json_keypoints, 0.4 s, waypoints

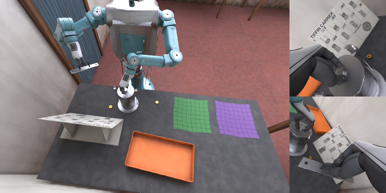R 451 -268 352, 0 0 -100, 94 34 0, 0, tips 15 38 124, 22 48 125, 4 46 124. L 525 -11 209, 0 -2 -100, -93 36 0, 21, tips 15 -26 125, 21 -63 126, 4 -62 125. Base. Camera 1022 147 965, -51 -2 -86, -7 100 2
{"right": {"points": [451.0, -267.5, 472.2, 441.3, -271.2, 352.2, 460.1, -264.4, 352.2], "thumb": [15.5, 38.4, 124.0], "index": [21.9, 47.7, 124.9], "middle": [3.8, 45.5, 123.9]}, "left": {"points": [525.6, -8.2, 328.8, 505.8, -3.3, 208.8, 544.3, -18.1, 208.9], "thumb": [15.2, -26.3, 124.6], "index": [21.4, -62.7, 125.6], "middle": [3.9, -62.3, 124.9]}, "base": [0.0, 0.0, 0.000]}

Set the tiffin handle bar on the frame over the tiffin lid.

{"right": {"points": [451.0, -267.3, 472.3, 441.3, -271.1, 352.4, 460.1, -264.3, 352.3], "thumb": [19.0, 49.3, 120.1], "index": [20.5, 40.9, 122.2], "middle": [4.1, 43.2, 122.9]}, "left": {"points": [525.7, -8.2, 329.9, 502.9, -2.2, 209.8, 547.3, -19.3, 210.0], "thumb": [14.8, -22.7, 124.8], "index": [21.1, -65.3, 125.8], "middle": [3.9, -65.9, 125.2]}, "base": [-0.1, -0.1, 0.000]}
